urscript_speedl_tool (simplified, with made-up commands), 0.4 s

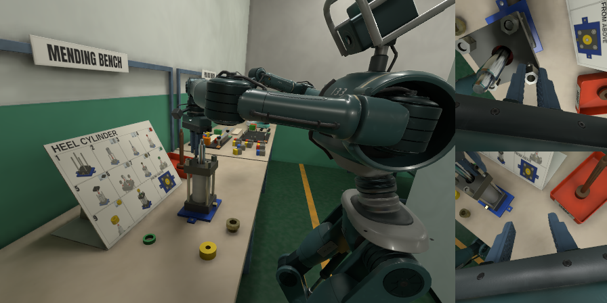R 14 121 939, -54 77 -33, -52 0 86, 49. L -97 227 722, 0 100 -1, -65 1 76, 17. Base. Camera 430, 2 30 95, 100 -5 0

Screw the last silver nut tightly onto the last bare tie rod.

right: speedl(in_tool([0.000, 0.000, 0.000, 0.00, 0.00, 0.00]), a=5)
right: rq_move(141)
left: speedl(in_tool([-0.002, 0.001, 0.026, 0.00, 0.00, 0.00]), a=5)
left: rq_move(255)
set_base([0.000, 0.000, 0.000])
